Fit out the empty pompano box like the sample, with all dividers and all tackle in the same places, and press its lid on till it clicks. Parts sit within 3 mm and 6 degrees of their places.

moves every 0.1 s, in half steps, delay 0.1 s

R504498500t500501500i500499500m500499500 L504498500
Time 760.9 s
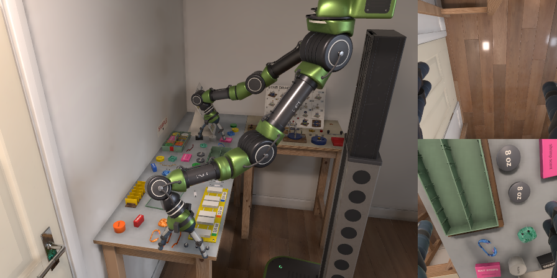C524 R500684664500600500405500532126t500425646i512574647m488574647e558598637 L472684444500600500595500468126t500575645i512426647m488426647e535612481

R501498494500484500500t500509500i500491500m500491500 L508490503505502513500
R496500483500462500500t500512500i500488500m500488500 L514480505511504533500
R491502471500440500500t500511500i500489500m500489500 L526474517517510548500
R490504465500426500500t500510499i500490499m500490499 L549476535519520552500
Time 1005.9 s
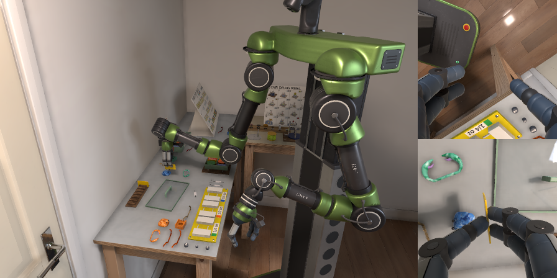C524 R447695606503600495481496402000t500493645i512507647m488507646e521661573 L524694465500600500417500445053t500535645i512466647m488466647e621657455

R627500594496502496500
R627498594496502496500
R627498594496500496500
R625498592496500496500
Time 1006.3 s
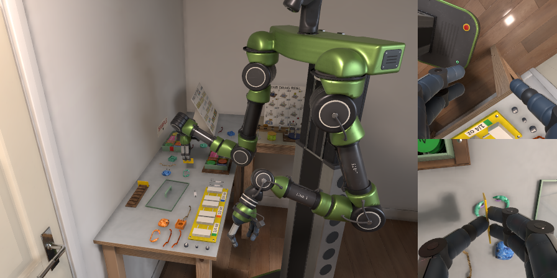C524 R470695622506600492480493402000t500493645i512507647m488507646e536664574 L524694465500600500417500445053t500535645i512466647m488466647e621657455

R625500592496502496500
R625500592497502494500
R625500592
R625500592498500496500
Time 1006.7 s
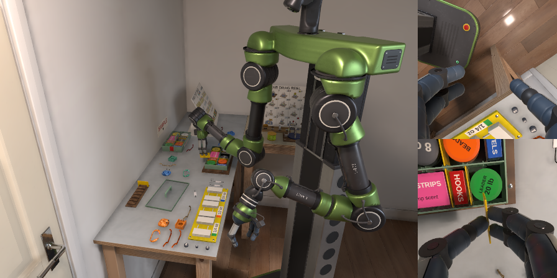C524 R492695637508599489479490403000t500493645i512507647m488507646e544665572 L524694465500600500417500445053t500535645i512466647m488466647e621657455

R618502587496500496500
R608504580496500496500
R584512563498500496500
R560520544
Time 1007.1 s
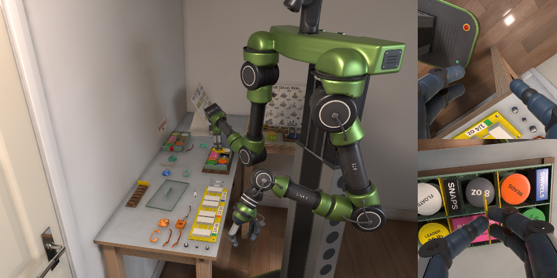C524 R512695651510599486478488403000t500493645i512507647m488507646e545665572 L524694465500600500417500445053t500535645i512466647m488466647e621657455

R534516526
R515508512
R504502502500500498500
hold
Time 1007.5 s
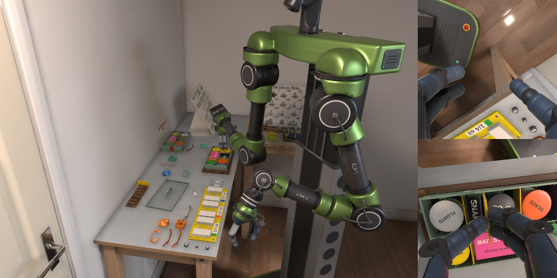C524 R518698656511598486478488403000t500493645i512507647m488507646e545665572 L524694465500600500417500445053t500535645i512466647m488466647e621657455

hold
hold
hold
R500498502502498500500
R500500502
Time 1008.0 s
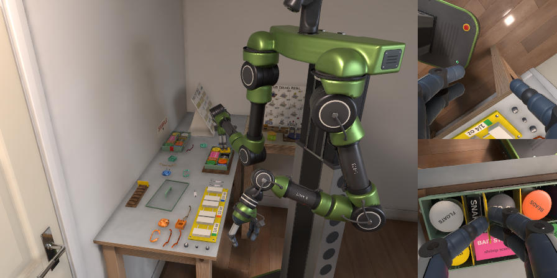C524 R518698656511598486478488403000t500493645i512507647m488507646e545665573 L524694465500600500417500445053t500535645i512466647m488466647e621657455

R500504500
R500508500
R500508500
R500508500
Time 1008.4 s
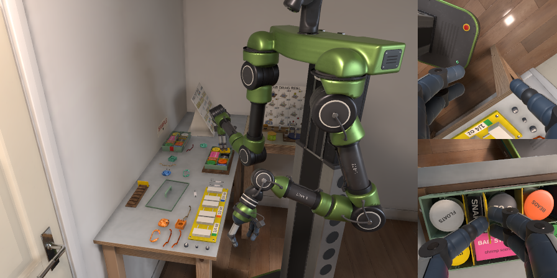C524 R518699656511598487479489403000t500493645i512507647m488507646e545665572 L524694465500600500417500445053t500535645i512466647m488466647e621657455

R498508500
R498508500
R498506500
R500506498500500502500
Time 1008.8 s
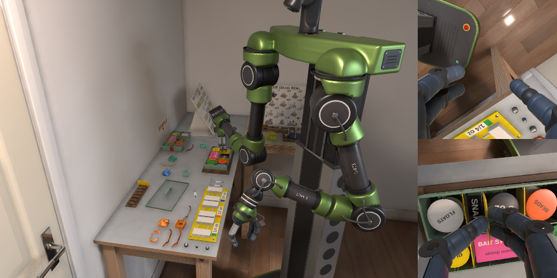C524 R517700656512598487479489403000t500493645i512507647m488507646e545665572 L524694465500600500417500445053t500535645i512466647m488466647e621657455

R502506498500500504500
R504508498501500508500
R506508499503500514500
R508510499504500517500
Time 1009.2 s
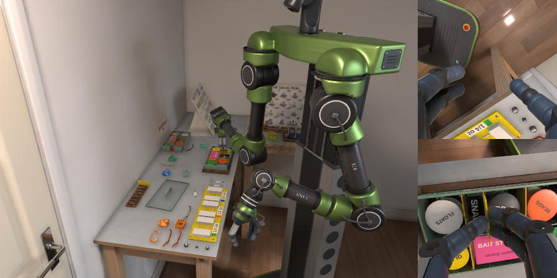C524 R517702656509599487479489403000t500493645i512507647m488507647e546665572 L524694465500600500417500445053t500535645i512466647m488466647e621657455

R508510497504500519500
R508510497503500514500
R506508499501500510500
R502506500t500511495i500489495
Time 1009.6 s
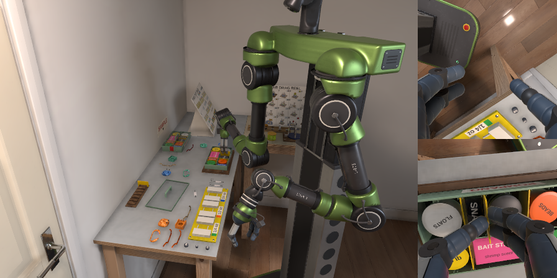C524 R518703656500599489480489403000t500493645i512507647m488507647e548665567 L524694465500600500417500445053t500535645i512466647m488466647e621657455

hold
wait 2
Rt500508497i500492497m500492497
Rt500503499i500497499m500497499
Rt500499500i500501500m500501500
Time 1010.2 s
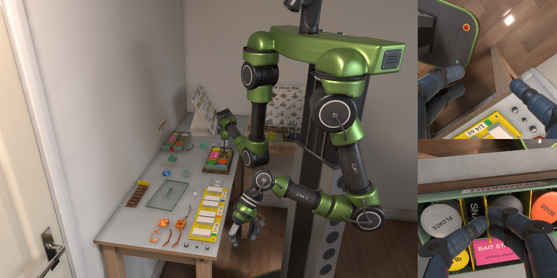C524 R518704656498599489481489403000t500493645i512507647m488507647e548665567 L524694465500600500417500445053t500535645i512466647m488466647e621657455

Rt500498500i500502500m500502500
Rt500497500i500503500m500503500
Rt500497500i500503500m500504500
Ri500503500
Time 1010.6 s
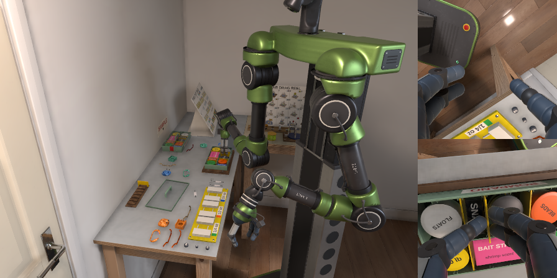C524 R518704656498599489481489403002t500491645i512509647m488509647e548665567 L524694465500600500417500445053t500535645i512466647m488466647e621657455

Rt500498500m500502500
Rt500498500
hold
R502498498
R502488498
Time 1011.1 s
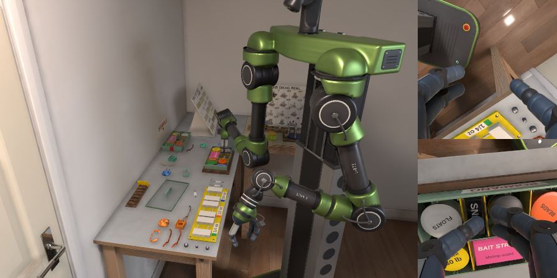C524 R518704656498599489481489403008t500487645i512512647m488512647e548665567 L524694465500600500417500445053t500535645i512466647m488466647e621657455

R498478496
R476472483502500500500
R449474465
R417480443502500500500
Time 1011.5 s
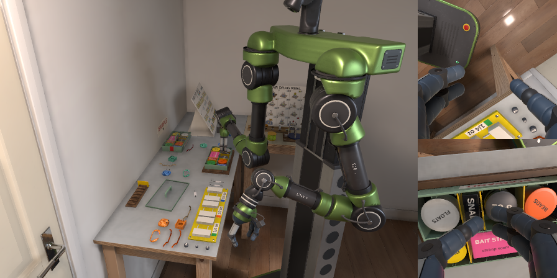C524 R516701654498599489481489403008t500487645i512512647m488512647e548665567 L524694465500600500417500445053t500535645i512466647m488466647e621657455

R397486427502500498500
R384490417504500498500
R380492415
R378494415504500500500
